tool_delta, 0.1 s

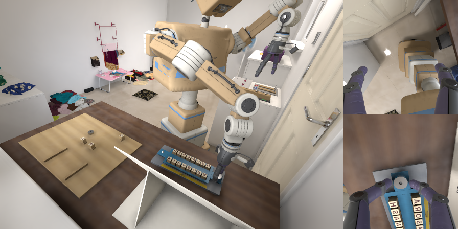R 234 508 391, 0 100 0, -64 0 -77, 33, tips 0 -25 146, 0 24 147. L 491 203 776, 0 100 0, -84 0 -54, 126, tips 0 75 146, 0 -74 147. Base. Camera 1292, 5 54 84, 100 -10 0

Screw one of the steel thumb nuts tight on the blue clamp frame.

R500501501500499500501i500500500 L500500500500500500500
